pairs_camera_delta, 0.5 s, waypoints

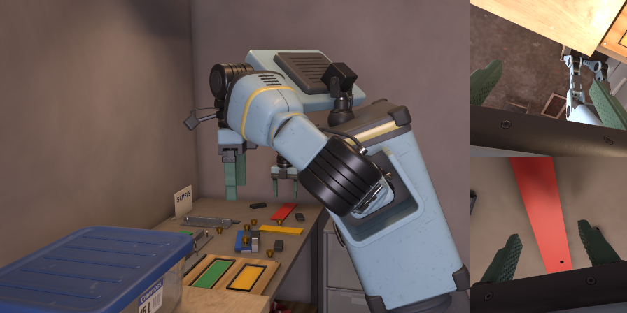R 211 160 2001, 3 99 17, 94 3 -35, 71. L 3 60 951, 4 99 17, 16 -17 97, 110. Base. Camera 589, -3 -98 -17

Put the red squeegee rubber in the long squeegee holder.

R: position x=-11 y=+60 z=-12 rotation rx=+0.1 ry=-0.1 rz=+0.0 | L: position x=+0 y=+0 z=+0
